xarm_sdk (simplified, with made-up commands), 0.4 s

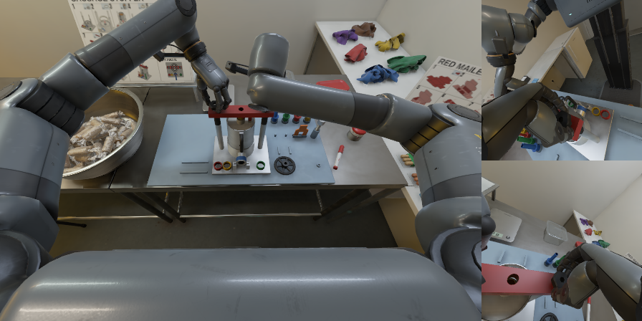R 570 -88 271, 0 1 -100, 89 -45 -1, 31, tips 17 23 123, 26 71 125, 6 70 124, -14 43 56. L 567 82 270, 0 1 -100, 59 81 0, 30, tips 19 -23 124, 26 -69 125, 6 -70 124, -14 -43 56. Base. Head 0 58. Camera 119 1 652, 52 0 -85, -1 -100 0
right.set_servo_cartesian([569.5, -87.6, 270.6, -179.6, -0.3, 63.2])
right.set_gripper_position(273)
right.move_thumb(16.5, 23.4, 123.3)
right.move_index(25.7, 71.2, 124.9)
right.move_middle(5.6, 70.2, 124.4)
right.move_ring(-13.5, 42.6, 56.3)
left.set_servo_cartesian([567.5, 82.3, 269.6, 179.7, -0.4, 143.8])
left.set_gripper_position(267)
left.move_thumb(18.9, -22.8, 124.0)
left.move_index(25.5, -69.0, 125.0)
left.move_middle(5.6, -69.9, 124.4)
left.move_ring(-13.6, -43.1, 56.3)
base.move(0.0, 0.0, 0.0)
head.move(-0.4, 58.5)

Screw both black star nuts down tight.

right.set_servo_cartesian([569.2, -89.5, 271.1, -179.5, -0.3, 107.0])
right.set_gripper_position(358)
right.move_thumb(17.1, 18.6, 123.1)
right.move_index(25.8, 76.7, 124.9)
right.move_middle(5.6, 75.7, 124.4)
right.move_ring(-13.5, 42.1, 59.3)
left.set_servo_cartesian([568.6, 81.2, 271.0, 179.6, -0.5, 187.3])
left.set_gripper_position(357)
left.move_thumb(18.0, -16.4, 123.8)
left.move_index(26.1, -75.4, 125.1)
left.move_middle(5.6, -75.1, 124.5)
left.move_ring(-13.6, -42.6, 59.3)
base.move(0.1, 0.0, -0.1)
